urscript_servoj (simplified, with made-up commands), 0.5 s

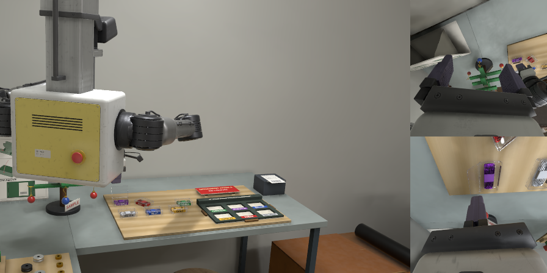R joints 83 16 -105 100 81 -74 -41, 457 2 869, 0 0 -100, -80 -61 0, 0. L joints 86 43 -73 87 86 -105 44, 585 272 1085, 0 0 -100, 0 -100 0, 94. Torso joints 328. Base. Camera -1318 -595 1493, 97 12 -22, 14 -99 7
right: servoj([1.4556, 0.2747, -1.8394, 1.7377, 1.4099, -1.2969, -0.7213])
right: rq_move(255)
left: servoj([1.5076, 0.7456, -1.2654, 1.5221, 1.5092, -1.8303, 0.7618])
left: rq_move(0)
set_torso([0.328])
set_base([0.000, 0.000, 0.0000])

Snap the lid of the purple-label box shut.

right: servoj([1.4490, 0.2408, -1.8326, 1.5778, 1.4421, -1.2825, -0.7192])
set_base([0.000, 0.000, -0.0002])
